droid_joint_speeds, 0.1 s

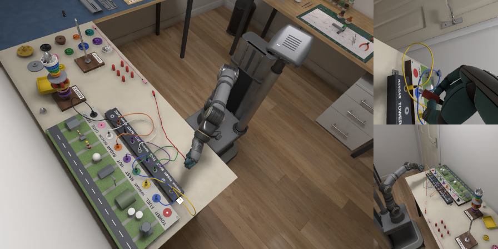R joints -19 -5 12 89 -18 42 -8, 487 204 135, 45 -20 -87, 74 63 24, 2, tips 16 28 90, 15 48 91, 6 38 53. Torso joints 231. Base. Camera 805 411 987, -43 -33 -84, -75 65 13

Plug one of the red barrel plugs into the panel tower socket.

[0.04, 0.21, -0.05, -0.14, -0.28, -0.25, -0.60, 1.00, 0.000, 0.000, 0.000, 0.000, 0.000, 0.000, 0.000, 0.000, 0.000, 0.000, 0.000, 0.000, 0.00]
